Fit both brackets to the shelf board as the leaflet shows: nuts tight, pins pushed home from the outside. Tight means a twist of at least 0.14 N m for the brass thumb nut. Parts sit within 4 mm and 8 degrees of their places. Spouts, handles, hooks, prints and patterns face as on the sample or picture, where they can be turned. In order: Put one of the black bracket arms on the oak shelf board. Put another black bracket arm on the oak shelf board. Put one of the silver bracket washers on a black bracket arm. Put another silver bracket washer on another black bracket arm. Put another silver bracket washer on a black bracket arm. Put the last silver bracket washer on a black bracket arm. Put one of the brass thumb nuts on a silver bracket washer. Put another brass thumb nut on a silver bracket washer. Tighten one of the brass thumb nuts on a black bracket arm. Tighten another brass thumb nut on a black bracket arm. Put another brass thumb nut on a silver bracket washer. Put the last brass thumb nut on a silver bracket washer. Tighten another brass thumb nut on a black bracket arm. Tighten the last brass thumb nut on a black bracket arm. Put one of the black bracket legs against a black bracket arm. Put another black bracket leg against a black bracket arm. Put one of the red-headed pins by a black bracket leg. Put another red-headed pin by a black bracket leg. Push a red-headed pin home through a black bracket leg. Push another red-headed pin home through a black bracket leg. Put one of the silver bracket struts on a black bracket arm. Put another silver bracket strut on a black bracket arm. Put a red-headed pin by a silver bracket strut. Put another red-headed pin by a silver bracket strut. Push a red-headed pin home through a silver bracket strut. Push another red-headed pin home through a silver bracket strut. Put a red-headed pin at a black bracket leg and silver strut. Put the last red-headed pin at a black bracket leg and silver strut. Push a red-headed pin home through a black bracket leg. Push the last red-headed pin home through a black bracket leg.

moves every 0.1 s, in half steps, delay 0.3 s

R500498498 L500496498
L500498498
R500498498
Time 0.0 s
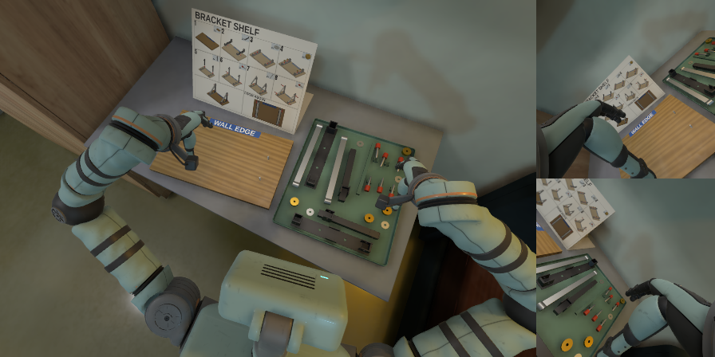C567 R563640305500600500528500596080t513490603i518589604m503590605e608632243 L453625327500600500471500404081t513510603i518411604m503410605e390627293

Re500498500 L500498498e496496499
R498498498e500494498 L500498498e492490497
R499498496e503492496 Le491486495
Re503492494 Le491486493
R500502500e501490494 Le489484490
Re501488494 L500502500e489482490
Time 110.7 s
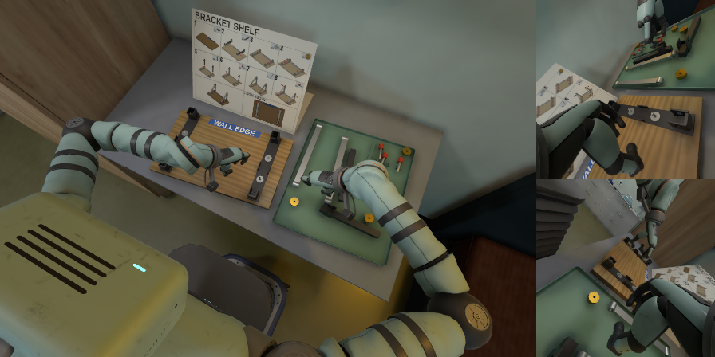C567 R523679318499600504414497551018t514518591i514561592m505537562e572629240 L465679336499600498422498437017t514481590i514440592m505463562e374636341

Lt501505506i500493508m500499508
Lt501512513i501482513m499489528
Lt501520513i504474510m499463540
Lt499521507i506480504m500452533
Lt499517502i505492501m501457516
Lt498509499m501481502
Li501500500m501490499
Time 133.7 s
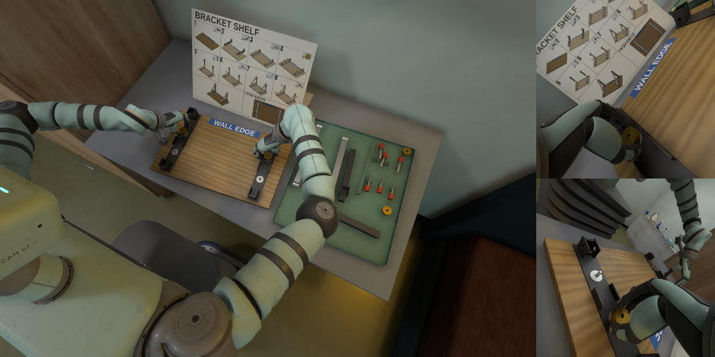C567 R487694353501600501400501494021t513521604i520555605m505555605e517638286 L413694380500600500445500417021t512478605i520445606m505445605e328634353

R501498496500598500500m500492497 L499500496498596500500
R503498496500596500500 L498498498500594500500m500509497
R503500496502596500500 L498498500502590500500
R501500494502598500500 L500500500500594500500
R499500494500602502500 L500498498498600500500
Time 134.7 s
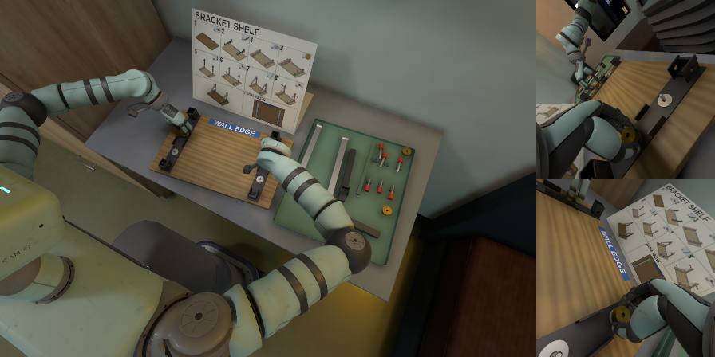C567 R488694353500600498497502600018t512524604i520555606m505555605e530636269 L413694380499600500416499555019t512476604i520444605m505445605e334630357

R498498498500608498500 L498498498502604502500
R498498498500608498500e432516562 L498498498502604502500
R498498498500590498500t502510497i499493498m500496498 L498498498502586502500t502489497i499507498m500505498
R498496498500552498500t500501500i500499500m500499500 L498498498500550502500t500499500i500501500m500501500
R498496498500520498500t500499500i500501500m500501500 L498496498500520502500t500501500i500499500m500499500
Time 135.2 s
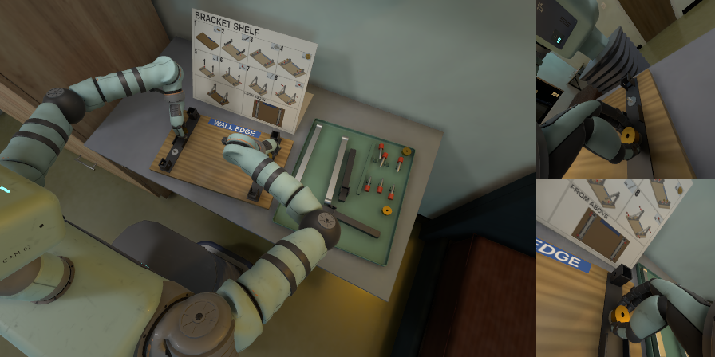C567 R488694353499600499584501554018t512523604i520555605m505554605e518645281 L414694380501600500500500600019t511476604i520445605m505446605e358633361

R498492498498502498500t500499500i500502500m500502500 L498492498502502500500t500501500i500498500m500498500
R498488498498490500500t500499500i500502500m500502500 L498488498502488500500t500501500i500498500m500498500
R498482498500478500500t500498500i500503500m500503500 L498482498500476500500t500502500i500497500m500498500
R499482496500458500500t500495500i500505500m500505500 L499482496500458500500t501505500i500495500m500495500
R501488496500428500500t501496500 L499490496500430500500i500496500m501495500
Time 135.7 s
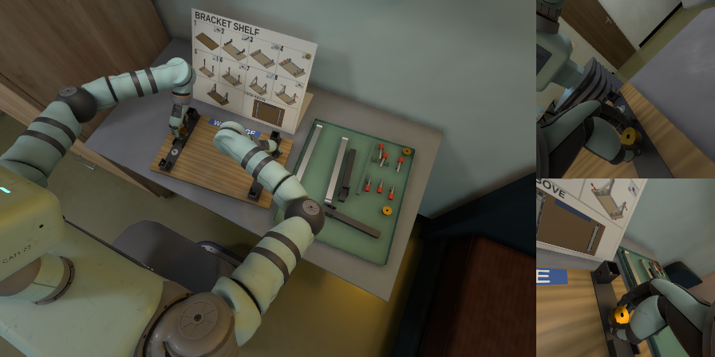C567 R488694353500600499597500525023t512521604i521557606m505556605e510645288 L413694380500600500530500595023t511479605i520443606m505443605e366632361

R500494498502406500500 L498494498500410500500t502503500m501497500e436500498
R500496498502400500500 L500496498500402500500
R500498498500398500500m501501500 L500498498500402498500t501500500
R500498498500396502500e546468452 L500498498500402498500
R500498498500398502500 L498496498500400498500
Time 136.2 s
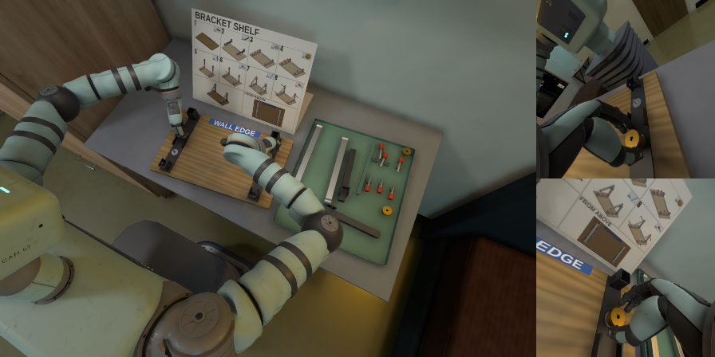C567 R488692353500600499565500576032t513517604i521562606m505561605e519644279 L413692380499600500472499596033t512483605i520438606m505438605e355631362

R501496496500398502500 L498496498500402498500e428478481
R500496498500398502500 L500498498500402498500
R502496500502398502500 L500498500500400498500
R502496500502402502500 L500498498500404498500
R502494500502408502500 L501496494500410498500
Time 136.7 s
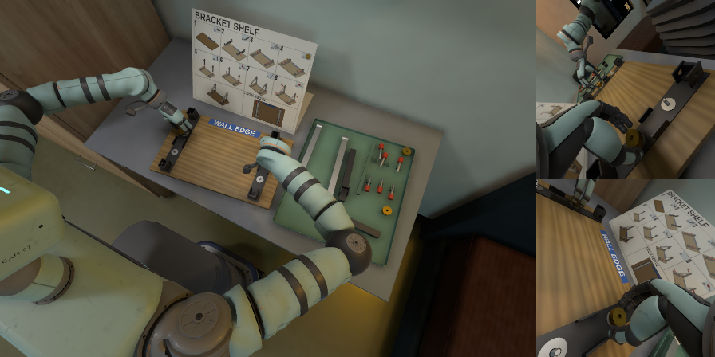C567 R488692352502600498475502597033t513516604i521562606m506562605e531637268 L413692380499600500406499535033t513483605i520438606m506438605e333628357

R500496500500410502500 L501496494500414498500e487514492
R498498498500404502500 L501496496500410500500
R496498497500406500500t500503500i499495499m500497500 L500498502502408498500t500496500i500505500m500504500
R498508498500428500500t500505500i499494499m500496500 L502506502502428498500t500494500i500506500m500505500
R498516498500454500500i500494500m500496500 L502514500502452498500i500506500m500505500
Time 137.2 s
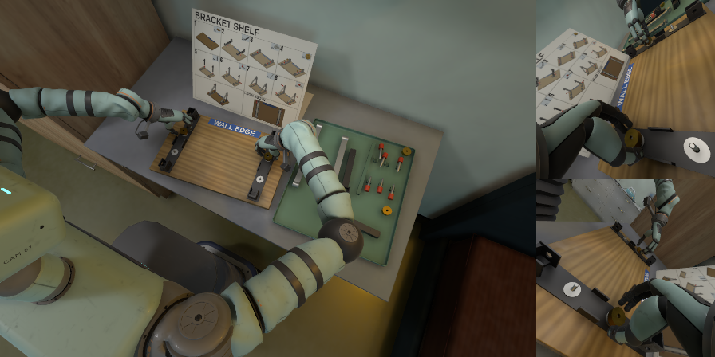C567 R488692353501600500409501541033t513516604i521562606m506562605e527637274 L413692379499600499413498451033t513483605i520438606m506438605e325622354

R498510498500476498500t500504500i500496500m500496500 L500510498502476500500t500495500i500507500m500506500
R501500496500492498500t500499500i500496500m500496500 Lt500500499i500502500m500506500
Ri500499500m500496500 Lt500495499i499504499m500502499
R498498498t500501500m499500500 Lt501487496i498507497m499505497
R500498498500504500500t500509499i499496499m499497499 L498500498500504500500t502480494i498511496m499508496
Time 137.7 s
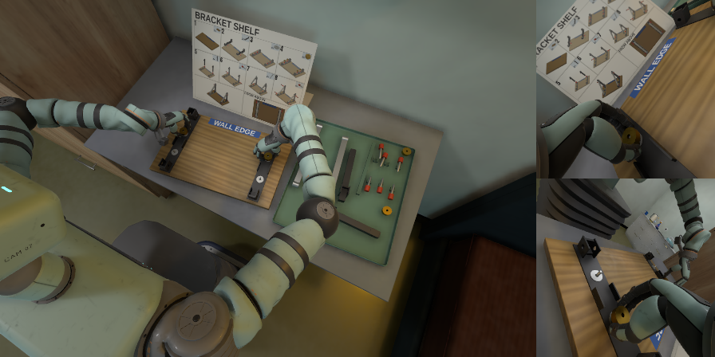C567 R488694353500600501400500492023t513520604i520556605m506557605e517639286 L413694380500600500445500416022t513479605i521444606m506444606e328631354

R501498496500514500500t501516496i499493498m499494497 L500500498500514500500t502480493m499509496
R501498496500530500500t501517495i499491497m500492497 L500498498500530500500t502481494i499512497
R500498498500564500500t502518495i499490497m500491497 L499500496498562502500m500508497
R500498498500592500500t503519494i498490497 L499500496498588502500i498511497
R500498498502596500500m500491497 L499500496500594500500
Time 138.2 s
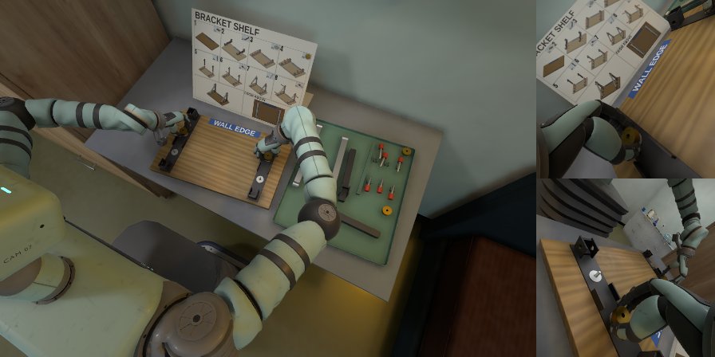C567 R488694353500600500400500500020t512522604i520555605m505555605e518639285 L413694380500600500439500421019t513477604i520445605m505445605e328631354

R500498498502592500500i498490497e535476457 L498500500500588500500
R500498498500594500500 L498500502500588500500
R501500496500596500500 L498500500500594500500
R501500496500600500500 L498500498498600500500
R500498498500604500500 L500500498498604500500
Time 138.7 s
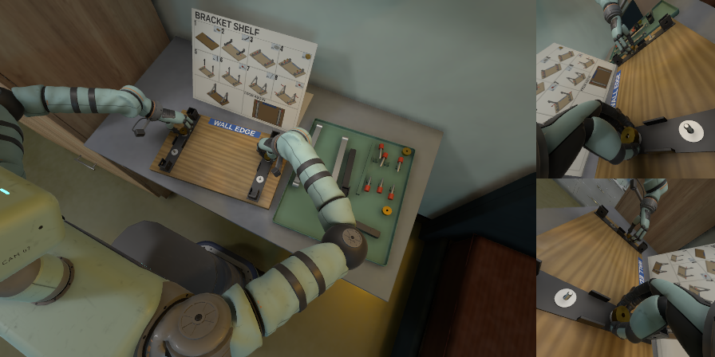C567 R488694353501600500426501567019t513523604i520554605m505555605e529637271 L413695380499600500402499479019t512476604i520445606m504444605e327622355

R500498498502608500500 L500498498500604500500
R500498498502608498500 L499498496500604500500
R500498498500608498500 L499498496500604500500
R500498498498608498500 L498498498500604502500
R500498498498608498500 L499498496500604502500
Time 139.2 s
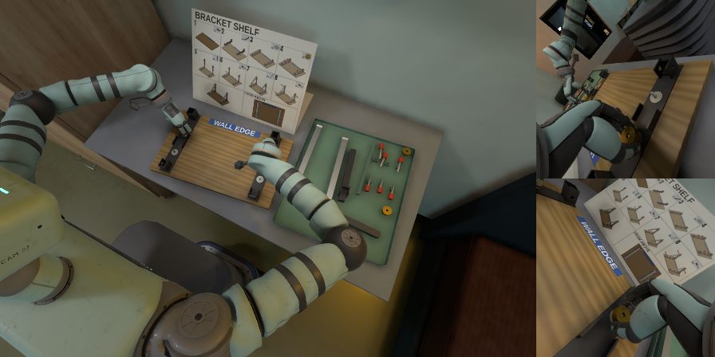C567 R488695353499600499522501598019t513523604i520555605m506556605e529638270 L413694380500600501431500573019t513476604i520444606m504445605e340630359

R501498496498608498500t501517495e431518564 L499498496502604502500t502483495
R501496496499582496500t500509498i499495499m500496499 L498498498502580502500t501492498i499505499m500504499
R500496498499544496500t499500500i500501500m500501500 L500498498502544502500t500499500i500499500m500499500
R501494496t500499500 L498496498t500501500i500498500m500499500
R499492496500500500500t500499500i500502500m500502500 L498492498500500500500t501501500i500498500m500498500
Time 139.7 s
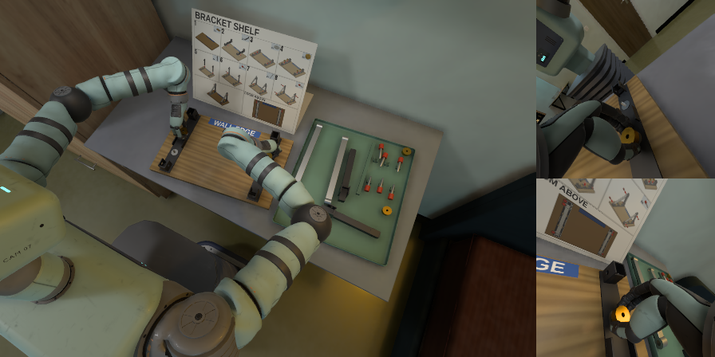C567 R488695353499600500594501535019t514523604i520554605m506555605e514646285 L413695380501600500520500598019t512476604i520445606m504445605e363632362

R500486498500488500500t500499500i500502500m500502500 L498486498500488500500t501502500i500498500m500498500
R500480498500476500500t500498500i500503500m500504500 L499480496500476500500t501503500i500497500m500497500e490486502
R499482496500452500500t500496500i500505500m500504500 L501484496500452500500t500504500i500496500m501495500e475488502
R499492496500422500500 L501492496500422500500m501497500
R498498498500404500500t499498500m500502500 L499496496500406500500
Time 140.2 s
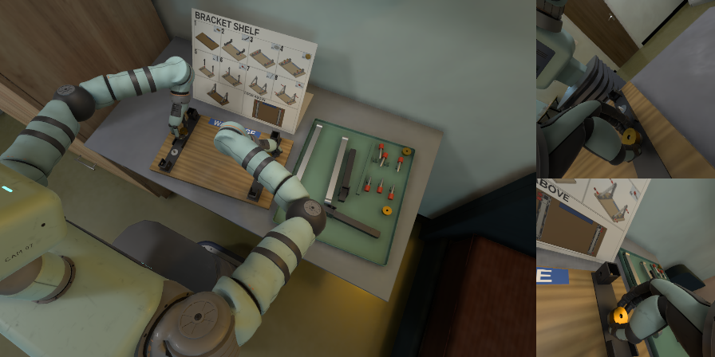C567 R488693353500600499596500530025t513519605i520557605m506558605e511645288 L413693380500600500526500597025t512479604i521442606m504441605e365631362

R500496498500398500500 L498496498500402500500
R500496498500398502500e553472445 L498498498500402500500
R500498498500398502500 L500498498500402498500
R500496498502398502500 L500496498500402498500e422484480
R501496496502398502500 L498496500500400498500
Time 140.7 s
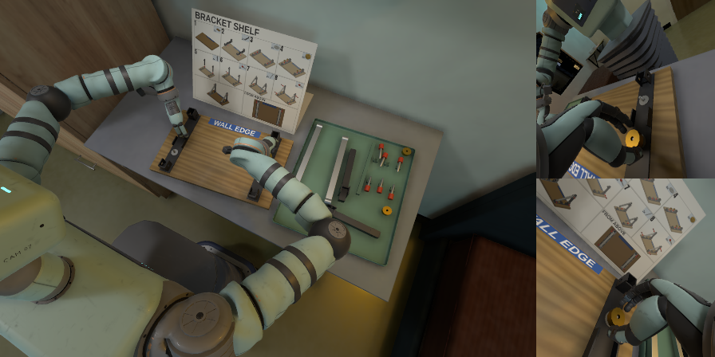C567 R488692353501600498546501589032t513516605i520562605m506562605e523644276 L413692380499600500451499587032t512482604i521438606m505438605e350630361

R502496498500398502500 L498498498500400498500
R502498500500398502500 L498498498500402500500
R502496500502404502500 L500496498500408498500
R500494500502410502500 L501496496500414498500
R498496498500412502500 L501498494500416498500e489518492
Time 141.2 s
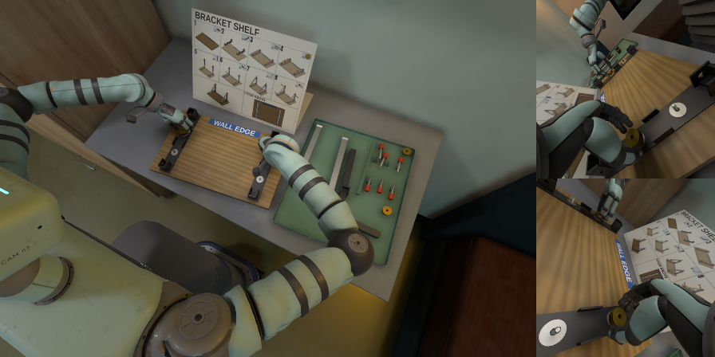C567 R488692352502600499453502588032t512516605i520562605m506562605e531635268 L413692380498600500401498512032t512482604i521438606m505438605e330625356

R498496498500406502500 L501498496500410500500
R498500500500408500500t500505500i500496500m500496500 L500498502502410498500t501496500i499506499m500504500
R498510500500430500500t500506500i500495500m500495500 L502508502502430498500t501495500i499507499m500505500
R498516498500456500500t500506500i500495500m500495500 L500516500502456498500i500506500m500505500
R499510496500480498500t500505500i500495500m500495500 L500510498502480500500t500499500i500504500m500505500
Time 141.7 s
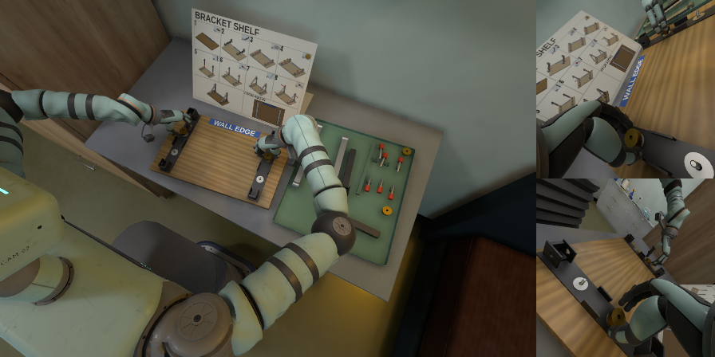C567 R488692353500600500402500521032t512517605i520562605m506562605e524637278 L413692379499600499424498435032t512482604i521438606m505438605e326623354

Rt500499500i500495500m500495500 Lt500501500i500499500m500505500
Rt500499500i499494500m500499500 Lm500505500
R500498498t500504499i499499499m500499499 Lt500495499i500503499m500502499
R502498498500504500500t501513497i499497499m499496498 L500498498500502500500t501489498i499507499m500505498
R502498498500514500500t502520494i499493497m499492497 L500498498500512500500t501483496i499510498m500507496
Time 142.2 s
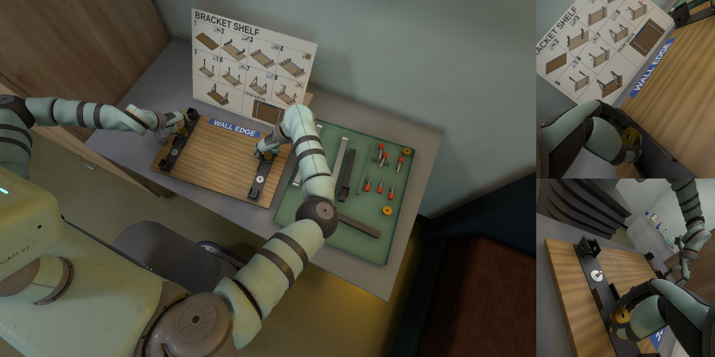C567 R488694353500600501400500493022t512520605i521555606m506555606e516638286 L413694380500600500445500417024t513480604i520444605m505445606e328630354

R500498498500534500500t502518495 L499498496500532500500t501486496i499507498m500507497
R498498498500566500500t501514496 L499500496500566502500t501486496i499508498m500507497
R500498498500592500500t501515496 L499500496498590502500t501485496i499509498m500509497
R501498496502592500500t501518495i498492498m500491497 L499500496498590500500t501483495i499510497m500510496e510450512
R501498496502586500500t501520493i498490497m500490496 L498498500500582498500t502482495i498511497m499512496
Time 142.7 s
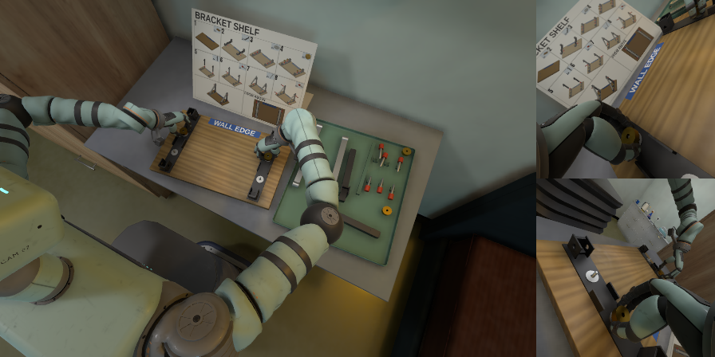C567 R488695353501600500401501512019t513523604i521554605m505555605e519639283 L413695380499600500431499428020t513477604i520445605m505445605e327628354

R500500498500588500500 L498498502502584500500e512520504
R501500496500594500500 L498498500500592500500
R499500496500600500500t501519494 L498498498498600500500t501481494m500510496
R498500498500604500500 L498500498498602500500
R500498498502608500500 L498498498498604500500
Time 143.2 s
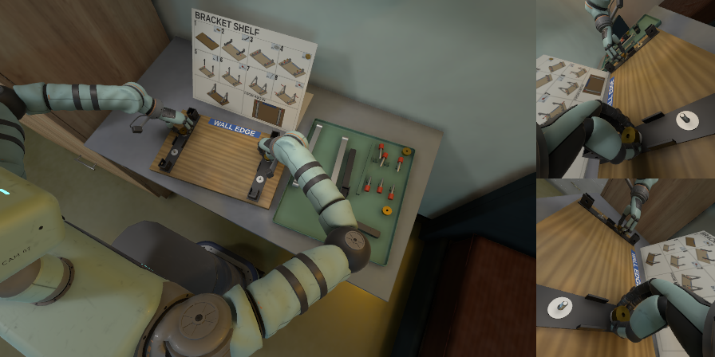C567 R488695353501600499445501583018t513524604i520555605m505556605e530636270 L413695380498600501400498502019t514477604i520445606m504445605e328622356

R500498498502608498500 L498498498500606500500
R500498498500608498500e454530552 L498498498500604500500
R502498498498608498500 L498498498500604502500
R500498498498608498500 L498498498502604502500
R500498498498608498500e431518564 L498498498502602500500
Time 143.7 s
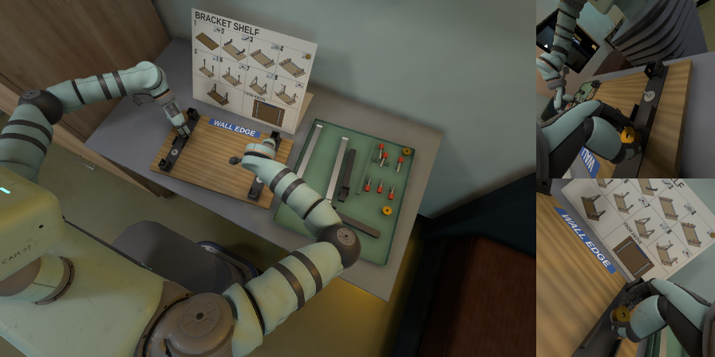C567 R487695353499600499539501592019t512524604i520555605m506556605e527641272 L413695380500600500445500584019t514477604i520445606m505445605e344631360

R501498496500586498500t501510497i499495498m500495498 L498498498502582502500t500491497i499506498m500505498
R501496496500548498500t499500500i500501500m500501500 L498498498502548502500t500499500i500499500m501500500
R501494496500518498500t500499500 L498496498t500501500m500499500
R498492498500502498500t500499500i500502500m500502500 L498492498t501501500i500498500m500498500
R498488498500490500500t500499500i500502500m500502500 L498486498500488500500t501501500i500498500m500498500
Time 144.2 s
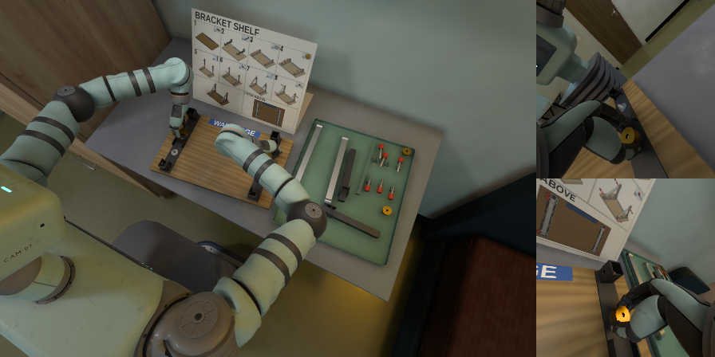C567 R488695353499600499595501531019t513523604i520554605m506555605e512646286 L413695380501600500524500597019t513477604i520445606m505445605e365632362

R501480496500478500500t500498500i500503500m500503500 L500480498500476500500t500502500i500497500m500498500
R501482496500454500500t500495500i500505500m500504500 L501484496500454500500t500505500i500495500m500495500
R500490498500424500500 L501490496500426500500t500504500e453494501
R498496498500404500500t500497500 L499496496500408500500m500497500
R498498498500398500500t500499500i499501500 L498498498500402500500t500501500
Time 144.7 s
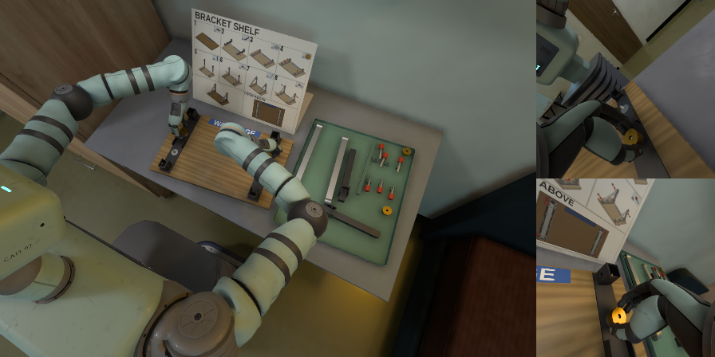C567 R488692353500600499593500536026t513520605i521558605m506559605e512645287 L413692380500600500519500598026t513480604i520442606m505441606e364631362

R498496498500398500500e551472445 L498496498500402500500
R501496496500398502500 L498496498500402498500
R501496496500398502500 L500498498500402498500
R500498498500398502500 L500500498500402498500
R502498500502398502500 L500498500500400498500e440466483
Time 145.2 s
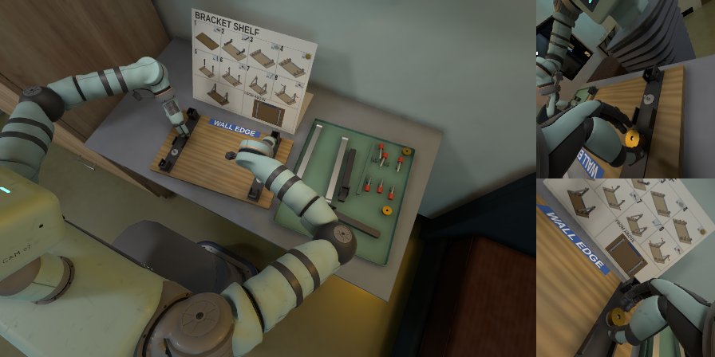C567 R488692353501600499530501595033t513516605i520562605m506562605e525642273 L413692380499600500437499578033t513483604i520438606m505438606e346630361

R502496500502400502500 L498498500500400498500
R502494500500404502500 L498496498500406498500
R500494500500410502500 L501496494500414498500
R500496500500410502500 L501496492500416500500e487518492
R498498498500406502500 L501496496500412500500
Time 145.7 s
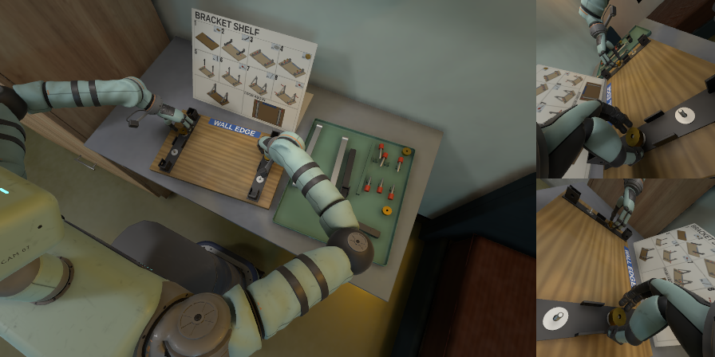C567 R488692353502600499440502580033t513516605i520562605m506562605e531634269 L413692381498600500400498496033t513483604i520438606m505438606e328622356

R496498497500408502500t500504500i500497500m500497500 L500498502502408498500t500496500i500504500m500504500
R498508498500428500500t500506500i500495500m500495500 L500508502503428496500t500495500i500506500m500506500
R500516498500454500500m500495500 L500516500502454498500i500506500
R498510498500478500500t500505500i500495500m500495500 L500510498502476500500t500496500i500506499m501506499
Rt499500500i500495500m500495500 Lt500496500m501506499
